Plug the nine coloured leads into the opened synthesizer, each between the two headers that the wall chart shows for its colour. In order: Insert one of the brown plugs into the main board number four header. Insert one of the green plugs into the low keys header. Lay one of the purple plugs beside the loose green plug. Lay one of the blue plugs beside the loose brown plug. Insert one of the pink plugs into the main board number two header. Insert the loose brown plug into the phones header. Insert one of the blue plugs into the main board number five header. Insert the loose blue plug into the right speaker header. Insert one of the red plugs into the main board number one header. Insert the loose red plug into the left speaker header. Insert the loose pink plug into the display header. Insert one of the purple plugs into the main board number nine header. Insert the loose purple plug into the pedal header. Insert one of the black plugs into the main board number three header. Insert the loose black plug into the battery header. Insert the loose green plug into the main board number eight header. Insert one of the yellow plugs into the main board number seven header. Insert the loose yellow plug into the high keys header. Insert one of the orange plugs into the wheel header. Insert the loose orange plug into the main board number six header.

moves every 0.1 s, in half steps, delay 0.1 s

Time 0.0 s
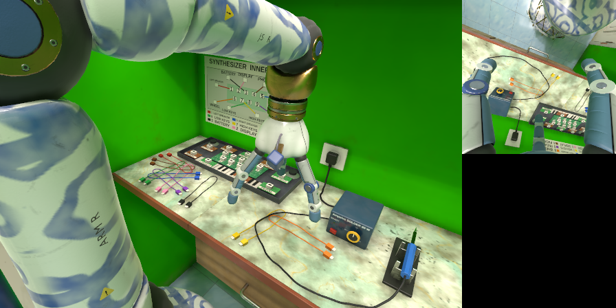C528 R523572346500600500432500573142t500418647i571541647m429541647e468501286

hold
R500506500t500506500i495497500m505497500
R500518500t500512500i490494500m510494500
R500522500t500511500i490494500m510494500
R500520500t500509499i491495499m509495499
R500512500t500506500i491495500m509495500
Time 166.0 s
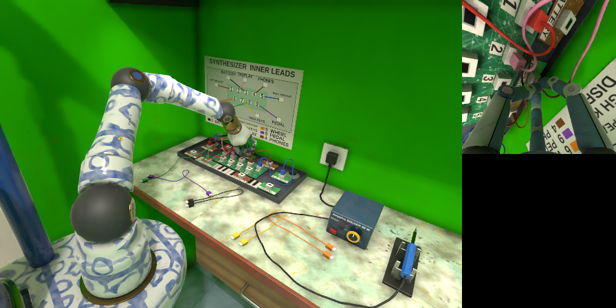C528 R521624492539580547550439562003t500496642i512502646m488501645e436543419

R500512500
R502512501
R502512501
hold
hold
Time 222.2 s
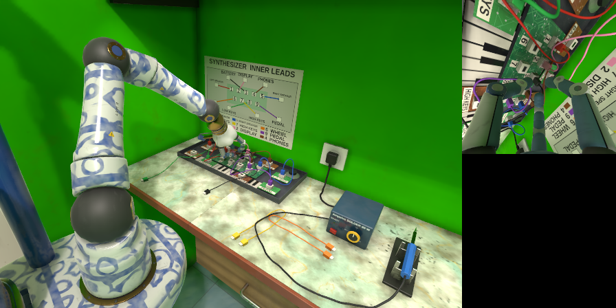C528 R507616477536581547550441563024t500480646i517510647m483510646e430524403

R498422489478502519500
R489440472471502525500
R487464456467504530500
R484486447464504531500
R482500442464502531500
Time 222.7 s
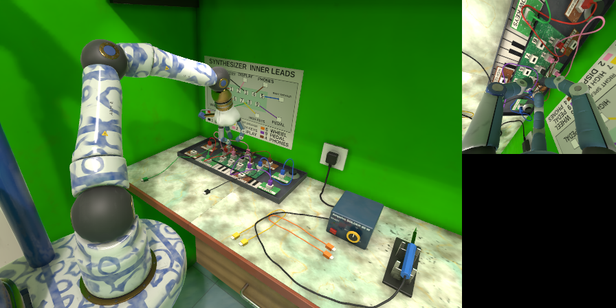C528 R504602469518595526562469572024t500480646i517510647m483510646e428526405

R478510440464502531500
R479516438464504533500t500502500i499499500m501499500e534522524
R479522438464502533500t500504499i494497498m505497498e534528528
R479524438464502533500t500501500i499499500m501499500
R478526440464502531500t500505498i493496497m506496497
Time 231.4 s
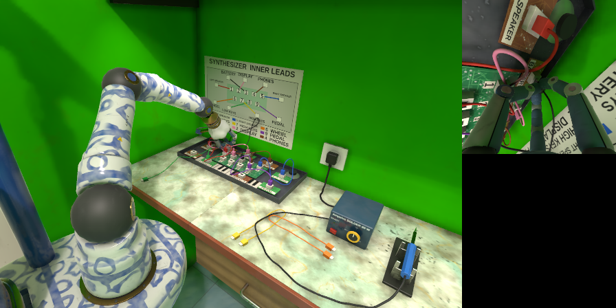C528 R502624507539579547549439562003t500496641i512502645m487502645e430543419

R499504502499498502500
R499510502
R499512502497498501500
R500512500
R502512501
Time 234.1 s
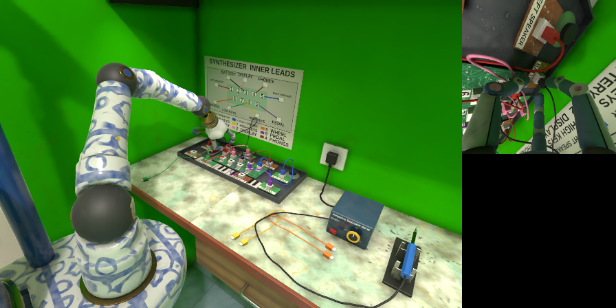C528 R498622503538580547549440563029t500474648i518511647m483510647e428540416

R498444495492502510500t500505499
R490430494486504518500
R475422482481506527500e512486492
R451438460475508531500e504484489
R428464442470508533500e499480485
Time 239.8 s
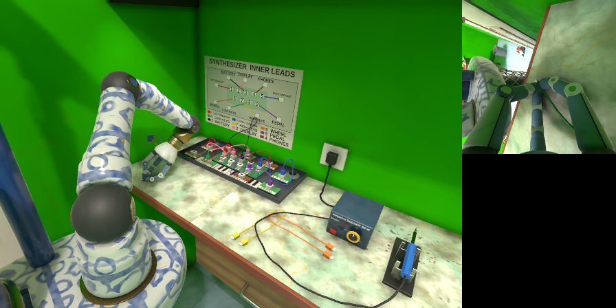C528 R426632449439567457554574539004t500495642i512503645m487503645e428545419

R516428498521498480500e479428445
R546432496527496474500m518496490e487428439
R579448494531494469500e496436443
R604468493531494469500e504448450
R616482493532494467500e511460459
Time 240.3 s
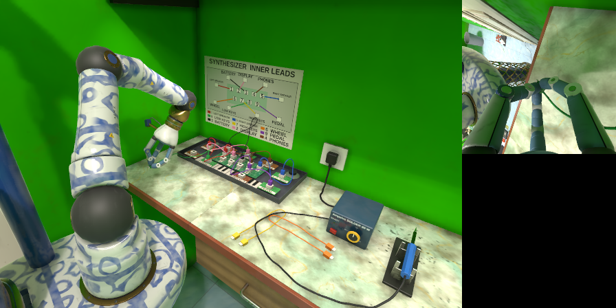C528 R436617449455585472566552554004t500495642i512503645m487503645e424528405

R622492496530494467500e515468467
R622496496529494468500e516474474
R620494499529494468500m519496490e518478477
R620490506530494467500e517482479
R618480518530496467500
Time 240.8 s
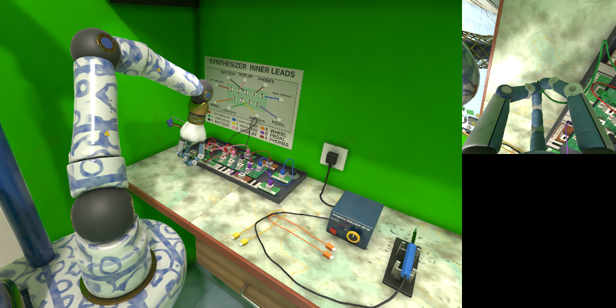C528 R469614448481598497572515568004t500495642i512503645m488503645e429519397

R613472531528496466500
R603464550529494464500i481496490
R593464564529494464500
R584480576529496464500e507514520
R575502578529496464500e506520528
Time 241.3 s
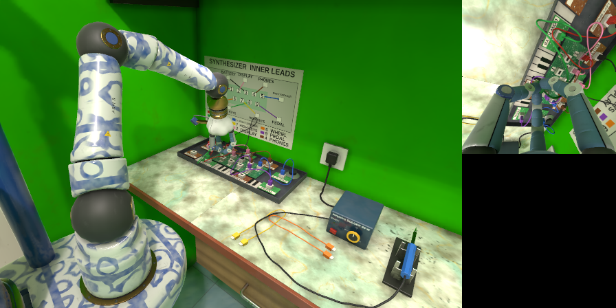C528 R498607459511597523567476570004t500495642i512503645m488503645e434517395

R550534560529494464500e506512517
R524558533527496468500t500506497i482493490m518494490
R509566510522498472500
R503560499515498478500
R501540492509500488500
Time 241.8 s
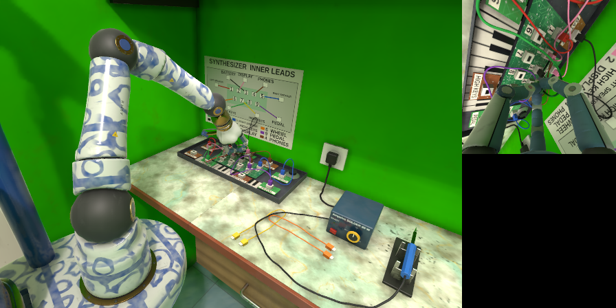C528 R510616473535582545553443563004t500496642i512502645m488503645e438519399

R502520488
R502510488
R505506487
R506504483
R506502485
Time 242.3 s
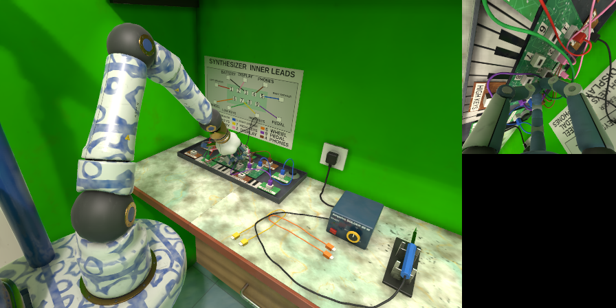C528 R511622470540578548549438561004t500496642i512502645m488503645e449517394

R504500491
hold
hold
hold
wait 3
R498506499499498502500
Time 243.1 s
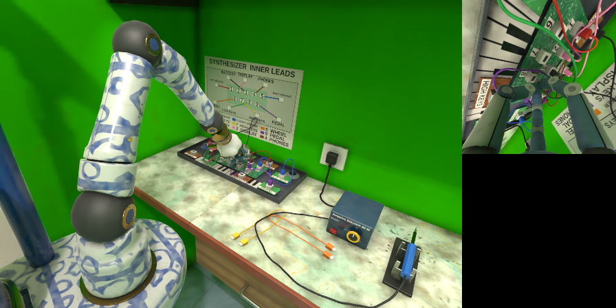C528 R512622468539578548549438561004t500496642i512502645m488503645e452516392

R498512499497498503500
R502510501
R503506503
R504508500i481494489m519494490
R503510499
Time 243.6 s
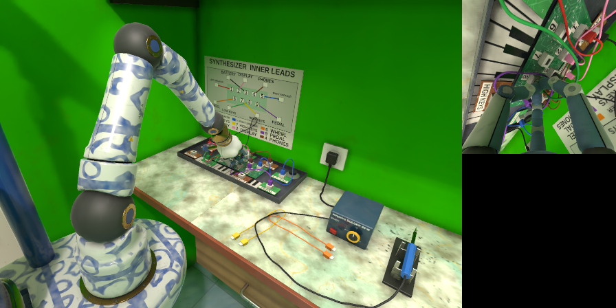C528 R512624468538579547550439562003t500496642i512502645m488503645e453517393

R502510501
R501512503
R501512503499500502500
hold
hold
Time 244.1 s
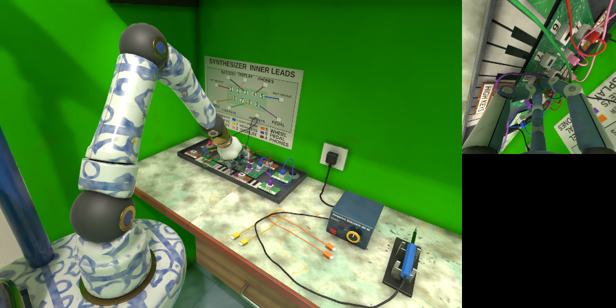C528 R512625468538579548550439562003t500497641i512503645m488503645e456517393

R501514503t500507496i478491486m522491486
R501520503t500508495i477490485m523490485
R503518503
hold
hold
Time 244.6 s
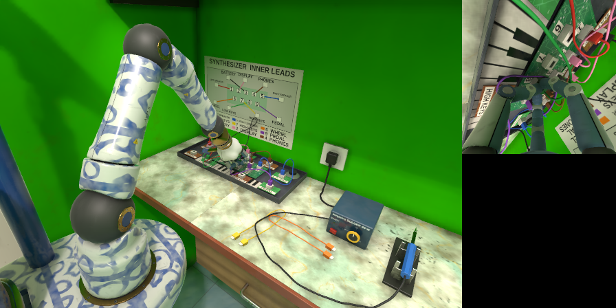C528 R512627467538579548550439562002t500498641i512503645m488503645e458517392

R501506503t500506497i479491487m521491488
R500502500500500500500t500498501i488497494m512496494
Rt500486504i501504500m499504500
Rt500483505i506507501m495507501
Rt500484504i506508501m495507501
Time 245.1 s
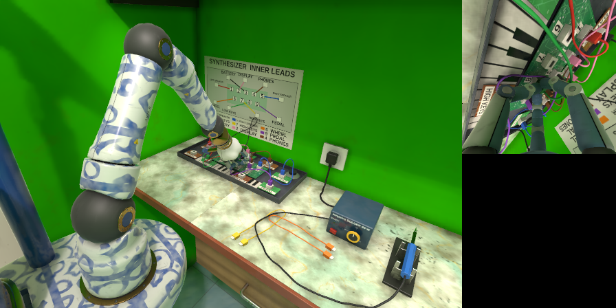C528 R512626467538579548550439561006t500494642i513504645m487504645e458517392

R502500501t500491503i505507502m495506502
Rt500498501i502502501m498502501
R499498497t500499501
R493490491m501499500
R488480480
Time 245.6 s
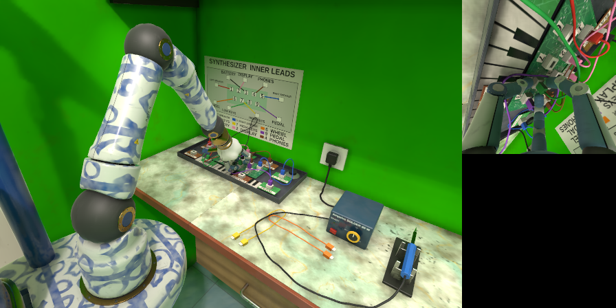C528 R512627467538579548550439562025t500481646i518511647m482511647e458517392

R489470472
R493470467
R497478475497500503500
R501472492496500505500e412508528
R500464504496500505500e416512530
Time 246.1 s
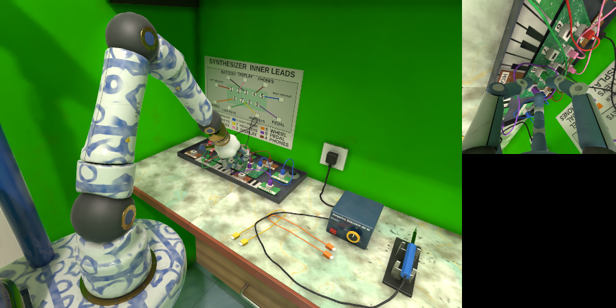C528 R510620461537580547550440562025t500480647i518511647m483510647e451512386

R499452502493502508500e438508517
R506436483485504518500e452506507
R510428459477506526500e470502501
R515448422471508530500e499500497
R523474395468508533500e523498500
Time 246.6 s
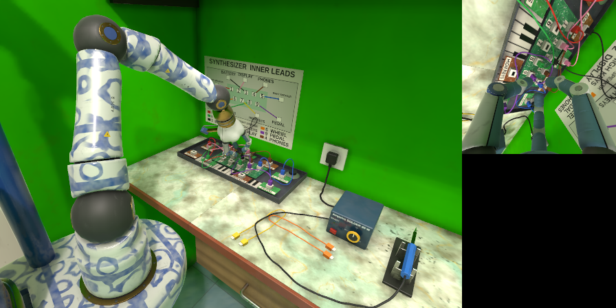C528 R510606456527589538559454566025t500480647i518511647m483510647e435513390

R526494383467508535500e538502506
R525506381467508535500e546508514
R523514378468508533500e550514519
R523518378468508533500t500502499i498499499m501499499e555518525
R523520378468506533500t500506498i493496497m506496497e561526530
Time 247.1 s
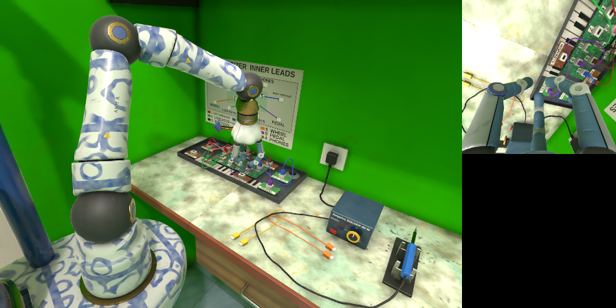C528 R515604425500599510572493569025t500480647i518511647m483510647e444514391

R525524379468506533500t500501499i499499499m501499499e569534533
R525526379468508533500t500505498i494496497m506497497e576542536
R523532385468508533500t500498501i502501502m498501502
R521540397466506532500i502501502
R517544418470506529500m497502502
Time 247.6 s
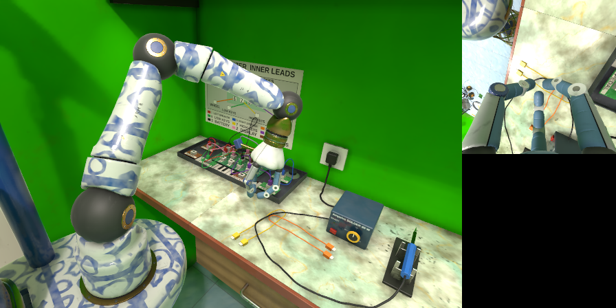C528 R520609392470594484573533560014t500484645i513507645m487507644e462523398

R510546452474506524500
R504544478480504518500
R502536494487502510500
R501522498492500505500
R500510500
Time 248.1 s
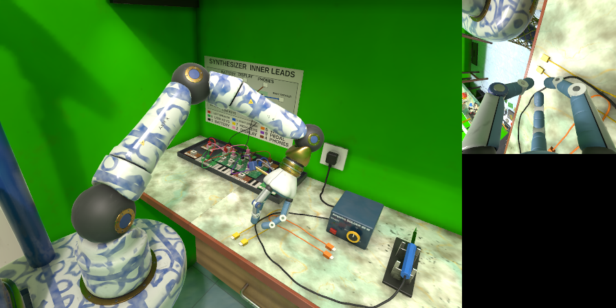C528 R522620380451581467566559547021t500482646i516509647m484509646e478538405

R500502500500500500500
hold
R500500500
hold
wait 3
R486504503497498503500e491508512
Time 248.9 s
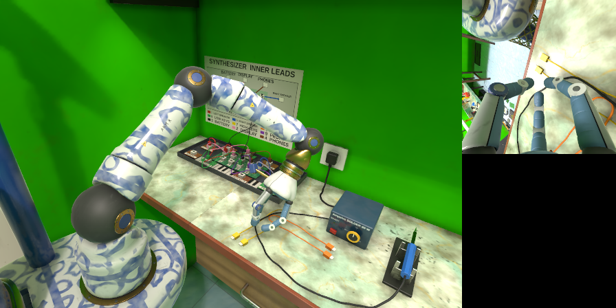C528 R522622380451580465565560546021t500482646i516509647m484509646e478539406

R469510507495496507500
R453518512491492512500
R444522511488490515500
R450526507488490515500
R463526503489490513500
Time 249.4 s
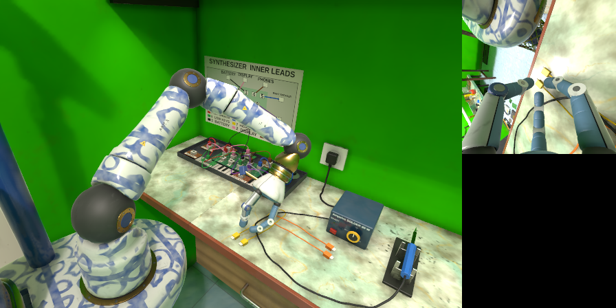C528 R513625382447574458558568545021t500482646i516509647m484509646e474541410

R479522498491492512500
R488518498495494509500
R494512500
R493508506499500502500
R493506508
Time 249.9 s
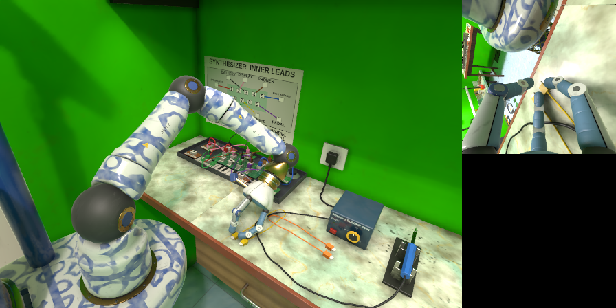C528 R507630381444566450549575544021t500482646i516509647m484509646e473546414

R493506506
R497504503
R500504500
hold
hold
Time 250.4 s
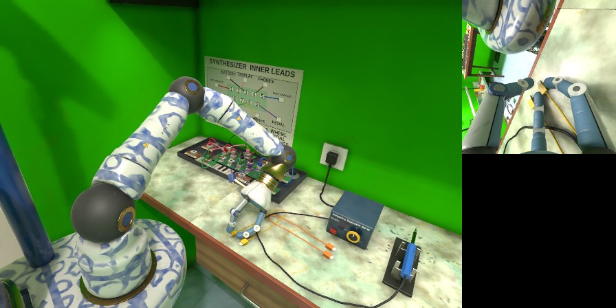C528 R506632383444565450549576544020t500482646i516509647m484509646e473547414

hold
R502502501500508500500t500505500i495498500m504498500e506508502
R504504501500516500500
R504506501t500505500i495498500
R500506500500504500500t500501499i497500498m502500499
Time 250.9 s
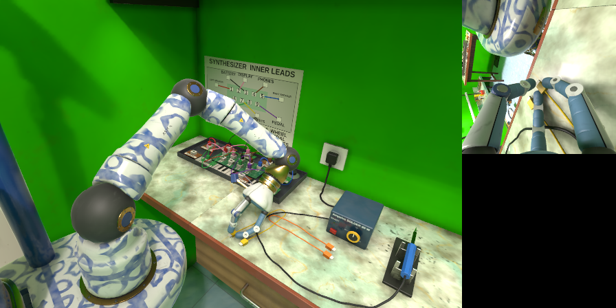C528 R506632383440565454552576540013t500486646i514506647m486506646e474548414

Rt500504497i491498495m507498496
Rt500508495i486495492m514495493
Rt500511494i483493490m517494490
Rt500507496
hold
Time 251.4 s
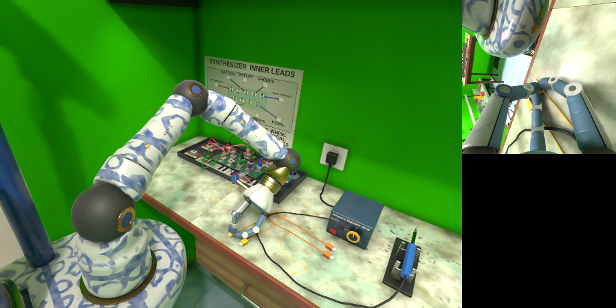C528 R506633383440565454552576540005t500494642i512502645m488502645e475549414

Rt500503499i483496491m516496492
hold
hold
R494490498501500498500t500503498i482495490m517495491
R487480495503500497500i481495490
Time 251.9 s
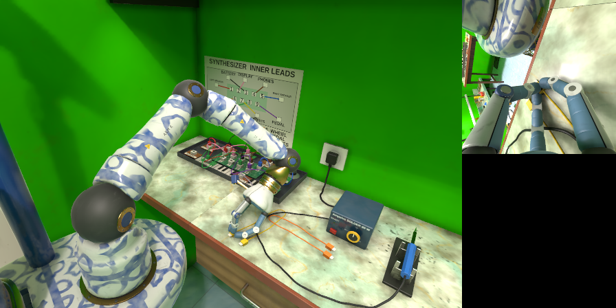C528 R506633383440566454552576540004t500495642i512502645m488502645e475549414

R472472495507498494500
R456468498507498492500i481496490
R438470506511498489500
R425478516511498489500e417440481
R420486529511498489500e414448479
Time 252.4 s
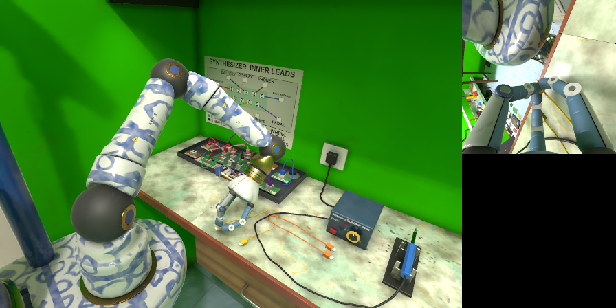C528 R495626383446573459557568546004t500495642i512502645m488502645e463536411

R424490541511498489500e418454475
R428492547511498489500e424458469
R431494551511498489500m518496490e432462465
R432494555513498490500e436466465
R435494558513500490500e441470464
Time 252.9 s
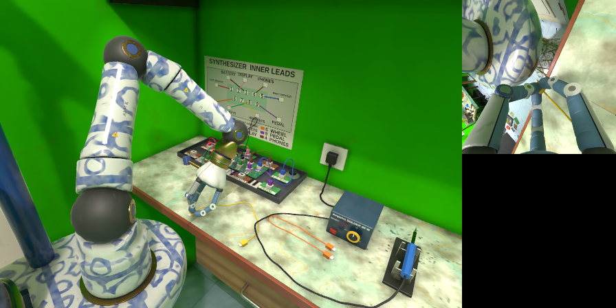C528 R475624396456583465563556554004t500495642i512502645m488502645e442523403

R438494560513500490500e447476465
R441494563513498490500
R445494565513498488500
R446494567513498488500i481497489
R450494562513500490500e462496481
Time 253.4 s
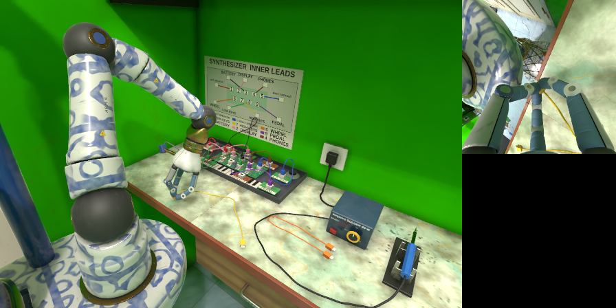C528 R459623413467591474567542561004t500495642i512502645m488502644e427517394

R455496560512500492500
R464496548509498493500
R473496537507498494500
R486498520
R495500507
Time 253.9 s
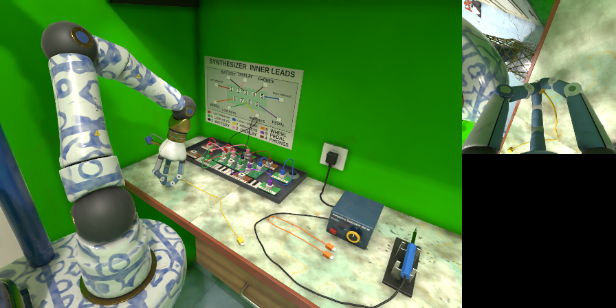C528 R449622426474595481569532565004t500495642i512502645m488502645e419517390

R500500500502502501500
hold
Rm519497491
hold
Rm519497490
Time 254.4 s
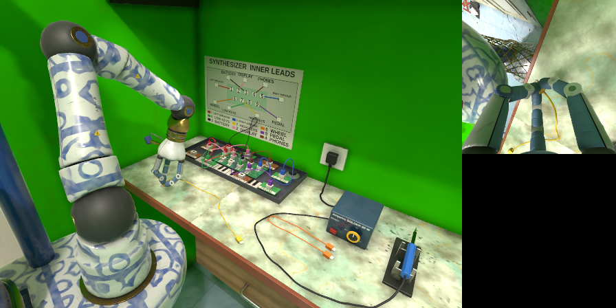C528 R449622426474595482570532564004t500495642i512502645m488503645e419516390

R504498501i480497490
R511492511503498499500
R523486524504498495500
R538478540507498492500t500502499i480497489
R554470555513498490500e507508516
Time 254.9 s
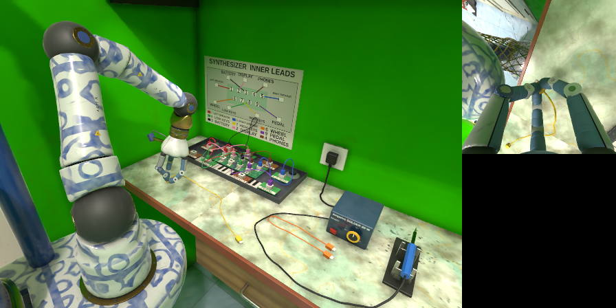C528 R453620430476596484570529566004t500495641i512502645m488503645e420517390

R572464569519498484500e509510516
R584464577524496477500e513508516
R591468580528496472500e514506514
R597472582534496468500e512506513
R597476581535494466500e511506511
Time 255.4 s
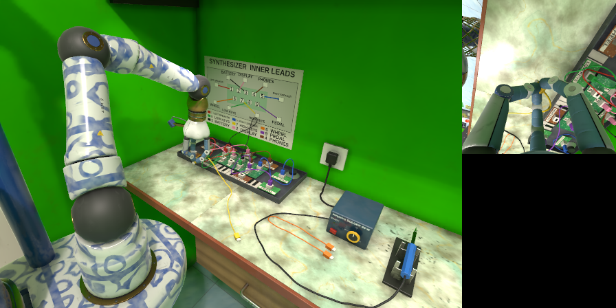C528 R475611450495600503570502571004t500495642i512502645m488503645e423519395

R597480581535494464500e512508513
R597486582538494463500e513510516
R590496582538494463500
R574518569535496464500
R557540552533496465500
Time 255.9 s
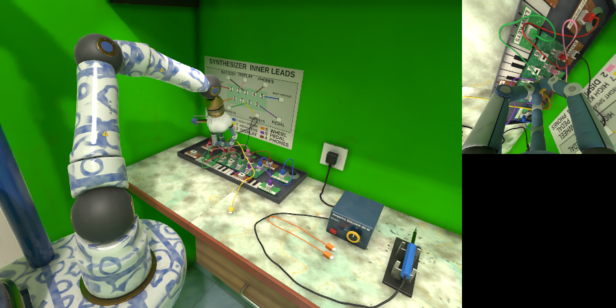C528 R501608473524591534560459568004t500495642i512502645m488503645e428522401

R530556527525496473500
R509558505516498481500
R498542495509500488500m520497489
R495524492t500505498i481494490m518494490
R491514490503500499500
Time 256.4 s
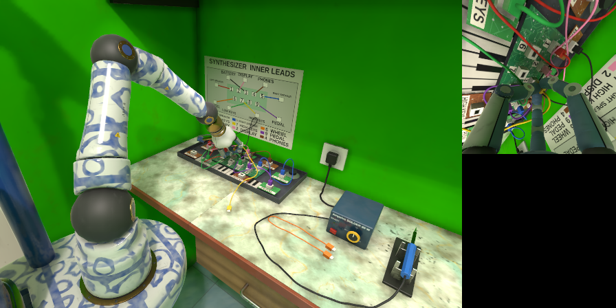C528 R506620478538579548550439562004t500495642i512502645m488503645e435523402

R490510487
R488506487i481494489
R490504487t500505497m519494490
R493502491
hold
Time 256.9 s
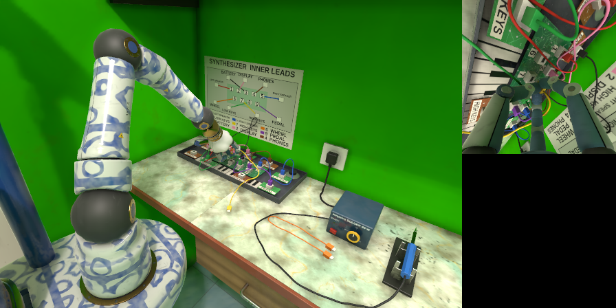C528 R504622475539578548549438561004t500496642i512502645m488502645e439520399

R500500500
hold
hold
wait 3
R499504497497500501500
R497508497495500502500
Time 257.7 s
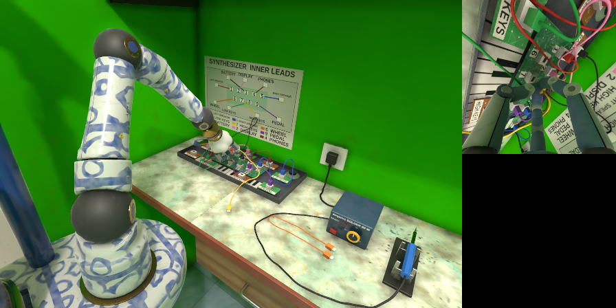C528 R504623475539579548549438561004t500496642i512502645m488502645e439520399

R501508498
R504508500
R504508500
R502508501
R500510500
